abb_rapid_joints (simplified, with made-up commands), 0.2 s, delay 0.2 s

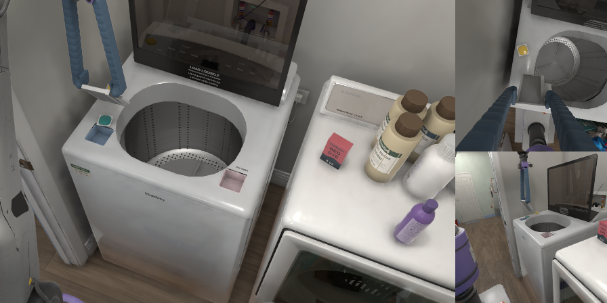R joints -11 28 90 -1 69 15, 682 120 159, -11 -4 -99, -6 -100 5, 81. Torso joints 100. Camera -91 -329 985, 61 5 -79, 20 -98 9
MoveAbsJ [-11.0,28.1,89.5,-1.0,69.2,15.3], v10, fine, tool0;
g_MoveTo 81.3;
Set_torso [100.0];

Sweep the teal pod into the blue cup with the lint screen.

MoveAbsJ [-10.6,30.1,86.2,1.7,71.6,11.2], v80, fine, tool0;
g_MoveTo 71.6;
